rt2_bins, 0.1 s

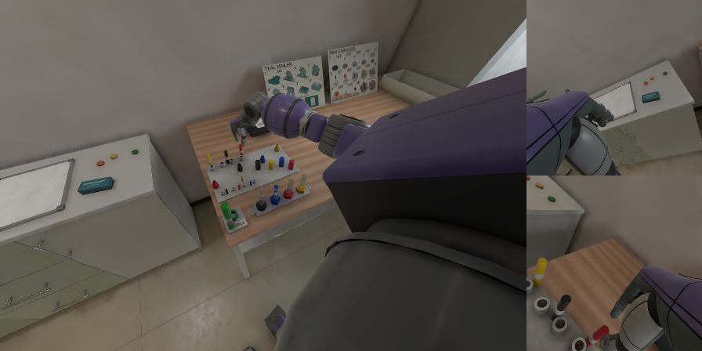R 598 -406 94, 0 0 -100, 100 -7 0, 13, tips 15 27 125, 15 67 126, 6 43 74, -10 40 66. L 447 264 445, 0 0 -100, -100 0 0, 96, tips 15 12 123, 21 -106 124, 4 -106 125, -13 -107 122. Base. Head -45 50. Camera 104 -54 577, 45 -45 -77, -71 -71 0

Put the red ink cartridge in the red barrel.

0 128 128 128 128 128 128 220 128 128 128 128 128 128 128 128 128 128 128 128 128 128 128 128 128 128 0 128 128 128 128 128 128 128 128 128 128 128 128 128 128 128 128 128
